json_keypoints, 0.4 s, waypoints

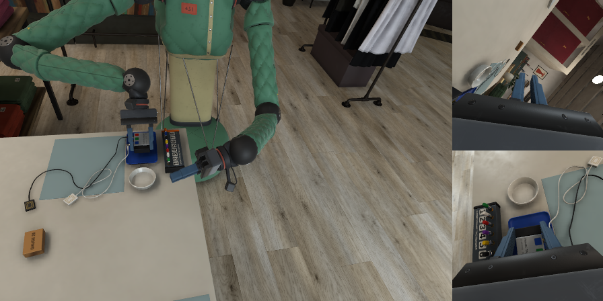R 741 -220 38, 66 6 -75, 10 -100 1, 50. L 932 -114 114, 34 -93 -14, 43 3 90, 13. Camera 1421 -114 726, -68 18 -71, 13 98 12
{"right": {"points": [661.2, -227.0, 127.9, 737.4, -185.1, 38.1, 744.2, -254.4, 38.5]}, "left": {"points": [891.2, -2.4, 130.6, 939.0, -113.7, 129.1, 924.7, -114.6, 99.5]}}

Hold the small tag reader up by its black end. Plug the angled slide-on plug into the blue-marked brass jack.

{"right": {"points": [661.5, -226.4, 112.7, 738.8, -189.5, 23.5, 744.6, -248.8, 23.9]}, "left": {"points": [891.4, -2.1, 130.5, 939.2, -113.3, 129.0, 924.8, -114.2, 99.4]}}
